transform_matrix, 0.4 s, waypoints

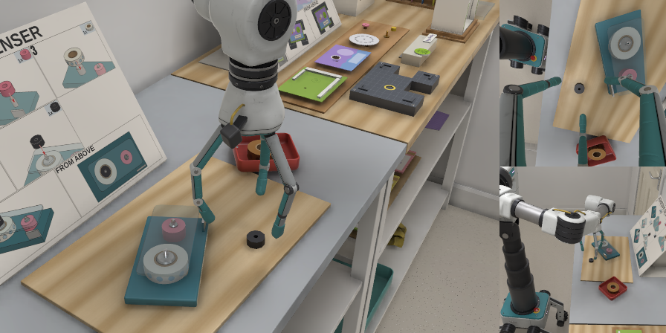R 449 -3 72, 0 0 -100, 98 -21 0, 98, tips 0 -55 200, 48 28 199, -48 28 200. Camera 73 537 592, 47 -68 -56, -81 -58 2
matrix: 0.211 0.978 0.005 0.449 0.978 -0.211 0.003 -0.003 0.004 0.004 -1.000 0.072; gripper: 0.098; thumb: 0.000 -0.055 0.200; index: 0.048 0.028 0.199; middle: -0.048 0.028 0.200

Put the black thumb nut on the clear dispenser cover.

matrix: 0.155 0.988 0.001 0.444 0.988 -0.155 0.000 -0.014 0.001 0.001 -1.000 0.040; middle: -0.047 0.028 0.200
